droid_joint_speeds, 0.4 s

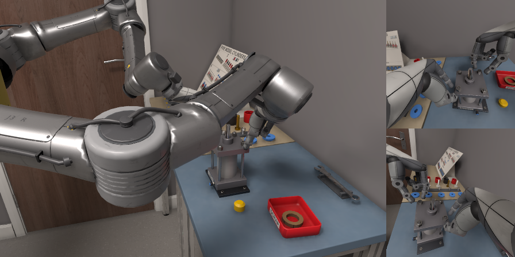R joints 73 44 -55 73 110 -65 -15, 741 -112 149, -27 24 -93, 55 83 6, 10, tips 15 32 134, 17 70 135, 7 46 78, -11 43 71. L joints 101 41 -106 118 44 -66 151, 656 -21 148, 18 -38 -91, -90 -43 0, 8, tips 16 -33 134, 17 -67 135, 7 -47 80, -11 -43 71. Torso joints 654. Base. Camera 444 -740 500, 21 89 -42, 97 -24 -2

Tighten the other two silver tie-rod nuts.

[-0.04, 0.21, -0.17, 0.39, -0.29, 0.41, 0.83, 0.95, 0.001, 0.012, -0.002, 0.002, -0.012, -0.002, 0.000, 0.000, -0.004, 0.000, 0.002, -0.002, 0.00, 0.00, 0.00, 0.00, 0.00, 0.00, 0.00, 0.93, 0.000, 0.000, 0.000, 0.000, 0.000, 0.000, 0.000, 0.000, 0.000, 0.000, 0.000, 0.000, 0.000, 0.000, 0.000, 0.000]
